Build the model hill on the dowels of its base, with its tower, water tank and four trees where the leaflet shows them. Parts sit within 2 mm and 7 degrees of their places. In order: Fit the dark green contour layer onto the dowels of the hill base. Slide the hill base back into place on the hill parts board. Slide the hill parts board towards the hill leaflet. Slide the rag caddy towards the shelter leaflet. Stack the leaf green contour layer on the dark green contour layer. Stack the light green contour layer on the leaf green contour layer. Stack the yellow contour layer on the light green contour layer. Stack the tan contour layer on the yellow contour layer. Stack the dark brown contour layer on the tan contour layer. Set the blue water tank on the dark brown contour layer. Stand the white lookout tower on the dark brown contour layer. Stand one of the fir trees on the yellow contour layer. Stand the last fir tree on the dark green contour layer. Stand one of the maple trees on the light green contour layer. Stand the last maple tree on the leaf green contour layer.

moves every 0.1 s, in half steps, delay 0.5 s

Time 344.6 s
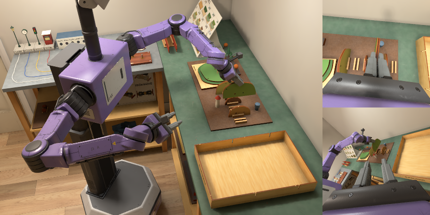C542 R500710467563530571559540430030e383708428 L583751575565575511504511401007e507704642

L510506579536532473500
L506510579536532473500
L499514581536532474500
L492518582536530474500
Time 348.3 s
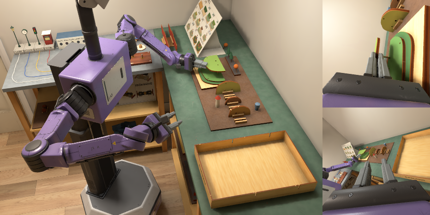C542 R500710468563531571559540430030e383708428 L548776645590500457500600500007e434725685

L500514500
L500514500
L500512500
hold
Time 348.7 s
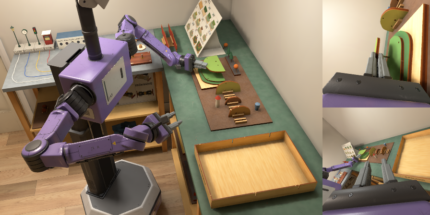C542 R500710468563531571559540430030e383708428 L548778645590499457501600500007e435725685

hold
L500500500
hold
hold
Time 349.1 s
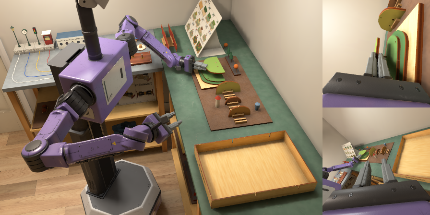C542 R500710468563531571559540430030e383708428 L548780645590499457501600500007e437726685

L500502500
L500506500500500500512
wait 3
L500500500502500501500
L497506501504500506500
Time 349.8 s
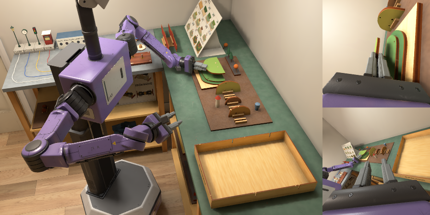C542 R500710468563531571559540430030e383708428 L548781645590499457501600500018e437726685

L492512503506500511500
L475516511506500511500
L459518519505500509500
L452518524e468486499
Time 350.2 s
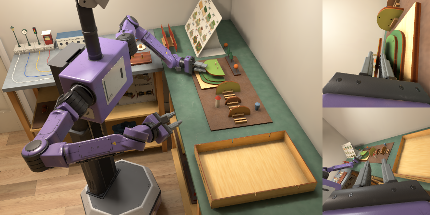C542 R500710468563531571559540430030e383708428 L548781645590499457501600500019e437726685

L455514522501500503500e470492498
L469510515
hold
hold
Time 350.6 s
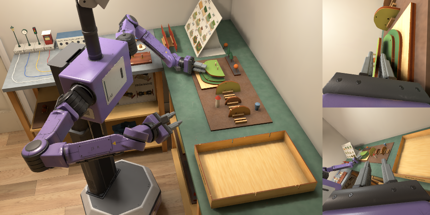C542 R500710468563531571559540430030e383708428 L546783646590505457496600503019e435724685

hold
L499500502
hold
L499498502
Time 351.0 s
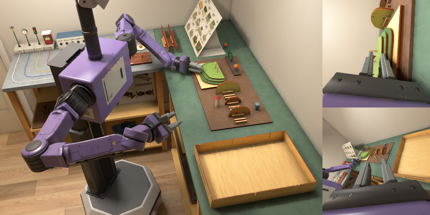C542 R500710468563531571559540430030e383708428 L540785649590506457495600503019e432723685

L500490500494494504500
L503482499487488509500
L510472498477480516500
L516466494471474520500
L525464489468470523500
L532466484467468525500e450556480
